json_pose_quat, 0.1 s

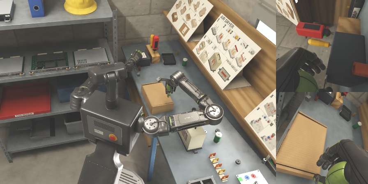R 420 -194 1019, -8 -4 -100, 90 44 -9, 17, tips 15 31 124, 21 62 125, 4 63 125, -13 63 122, -27 65 109. L 824 201 931, 71 47 -52, -70 50 -51, 40, tips 15 -20 125, 21 -74 125, 4 -75 126, -13 -75 122, -27 -77 109. Base. Camera -787 -448 2121, 69 26 -67, 39 -92 4
{"right": {"position": [0.420, -0.194, 1.019], "rotation": [0.025, -0.530, -0.847, 0.037], "gripper": 0.017, "thumb": [0.015, 0.031, 0.124], "index": [0.021, 0.062, 0.125], "middle": [0.004, 0.063, 0.125], "ring": [-0.013, 0.063, 0.122], "little": [-0.027, 0.065, 0.109]}, "left": {"position": [0.824, 0.201, 0.931], "rotation": [0.491, -0.500, 0.713, -0.012], "gripper": 0.040, "thumb": [0.015, -0.020, 0.125], "index": [0.021, -0.074, 0.125], "middle": [0.004, -0.075, 0.126], "ring": [-0.013, -0.075, 0.122], "little": [-0.027, -0.077, 0.109]}, "base": [0.000, 0.000, 0.000]}

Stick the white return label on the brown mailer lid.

{"right": {"rotation": [0.024, -0.530, -0.847, 0.038], "ring": [-0.013, 0.064, 0.121]}, "left": {"position": [0.824, 0.201, 0.930], "gripper": 0.032, "thumb": [0.015, -0.026, 0.125], "index": [0.021, -0.069, 0.125], "middle": [0.004, -0.069, 0.126], "ring": [-0.013, -0.070, 0.122], "little": [-0.027, -0.073, 0.109]}}
